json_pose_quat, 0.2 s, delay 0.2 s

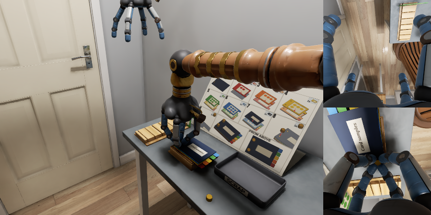R 531 218 64, 0 0 -100, -59 81 0, 13, tips 0 -16 178, 19 0 177, -1 16 176, -13 1 178. L 589 582 392, -1 0 -100, 64 -77 0, 195, tips 0 110 179, 110 0 179, 0 -110 179, -110 0 179. Base. Camera 122 -224 496, 53 72 -45, 80 -60 0
{"right": {"position": [0.531, 0.218, 0.064], "rotation": [0.001, 0.308, -0.951, 0.002], "gripper": 0.013, "thumb": [0.000, -0.016, 0.178], "index": [0.019, 0.000, 0.177], "middle": [-0.001, 0.016, 0.176], "ring": [-0.013, 0.001, 0.178]}, "left": {"position": [0.589, 0.582, 0.392], "rotation": [0.000, -0.940, -0.342, 0.003], "gripper": 0.195, "thumb": [0.000, 0.110, 0.179], "index": [0.110, 0.000, 0.179], "middle": [0.000, -0.110, 0.179], "ring": [-0.110, 0.000, 0.179]}, "base": [0.000, 0.000, 0.000]}

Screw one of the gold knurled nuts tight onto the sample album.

{"right": {"position": [0.529, 0.218, 0.063], "rotation": [0.001, -0.088, -0.996, 0.003], "gripper": 0.000, "thumb": [0.000, -0.010, 0.174], "index": [0.012, 0.000, 0.173], "middle": [0.000, 0.011, 0.173], "ring": [-0.003, -0.001, 0.172]}}
